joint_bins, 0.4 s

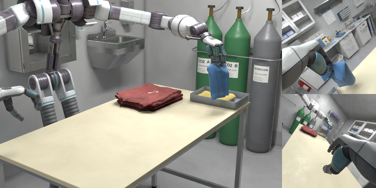R joints 45 77 -42 67 153 -79 -103, 577 -608 183, 18 46 -87, 30 81 50, 60, tips 21 18 153, 30 98 155, 6 98 155. L joints 84 57 -70 82 63 -31 18, 909 390 278, 38 -9 -92, -90 22 -39, 3, tips 17 -40 154, 30 -60 154, 6 -66 155. Torso joints 529. Base. Camera 2035 -1505 764, -64 71 -29, 74 67 0

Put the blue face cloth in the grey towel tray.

128 128 128 128 128 128 128 129 128 128 128 128 128 128 128 128 128 125 131 132 116 107 129 152 0 128 128 128 128 128 128 128 128 128 128 128 128 128
